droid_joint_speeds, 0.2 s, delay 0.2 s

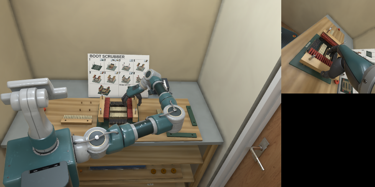R joints 109 89 -109 85 126 -81 -81, 424 -449 132, 2 0 -100, 28 96 0, 65, tips 15 7 124, 24 86 125, 6 86 125, -10 40 60, -22 40 55. Torso joints 680. Base. Camera -437 -106 996, 70 -32 -64, -36 -93 7

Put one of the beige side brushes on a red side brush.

[0.01, 0.01, 0.26, 0.93, -0.74, 0.68, 2.06, 0.30, 0.000, 0.000, 0.000, 0.000, 0.000, 0.000, 0.000, 0.000, 0.000, 0.000, -0.003, 0.007, 0.003, -0.003, 0.011, 0.000, 0.000, 0.000, 0.00]
